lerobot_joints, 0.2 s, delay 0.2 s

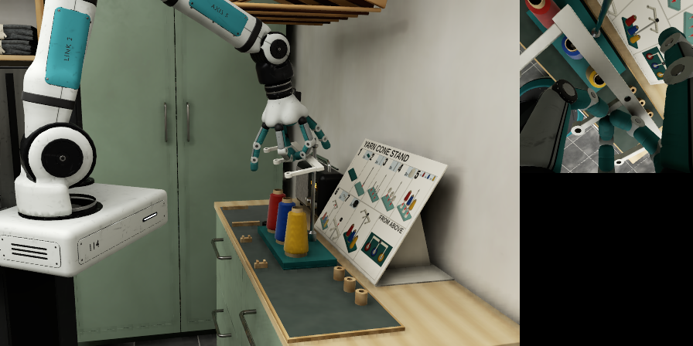R joints -47 3 115 1 46 105, 403 373 260, 18 21 -96, 53 -84 -8, 7, tips 0 -10 132, 89 -29 145, 7 10 133, -7 10 133, -90 -29 145. Torso joints 661. Base. Camera 691 -740 463, -31 93 -20, 95 32 1
{"j1.pos": -46.9, "j2.pos": 3.4, "j3.pos": 114.7, "j4.pos": 0.9, "j5.pos": 45.6, "j6.pos": 104.8, "grip.pos": 4, "thumb_x.pos": 0.0, "thumb_y.pos": -10.4, "thumb_z.pos": 132.0, "index_x.pos": 89.4, "index_y.pos": -29.3, "index_z.pos": 145.0, "middle_x.pos": 6.7, "middle_y.pos": 9.6, "middle_z.pos": 133.1, "ring_x.pos": -6.9, "ring_y.pos": 9.5, "ring_z.pos": 133.1, "little_x.pos": -89.8, "little_y.pos": -29.2, "little_z.pos": 144.6, "t1.pos": 661.3, "forward.pos": 0.0, "left.pos": 0.0, "turn_left.pos": 0.0}

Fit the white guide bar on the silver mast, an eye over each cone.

{"j1.pos": -51.6, "j2.pos": 14.0, "j3.pos": 93.1, "j4.pos": 2.1, "j5.pos": 62.8, "j6.pos": 107.2, "grip.pos": 0, "thumb_x.pos": 0.0, "thumb_y.pos": -1.4, "thumb_z.pos": 126.0, "index_x.pos": 88.7, "index_y.pos": -29.1, "index_z.pos": 145.5, "middle_x.pos": 0.7, "middle_y.pos": 0.7, "middle_z.pos": 124.2, "ring_x.pos": -1.4, "ring_y.pos": 1.1, "ring_z.pos": 125.1, "little_x.pos": -89.6, "little_y.pos": -29.1, "little_z.pos": 144.7, "t1.pos": 661.3, "forward.pos": -0.1, "left.pos": 0.1, "turn_left.pos": 0.0}
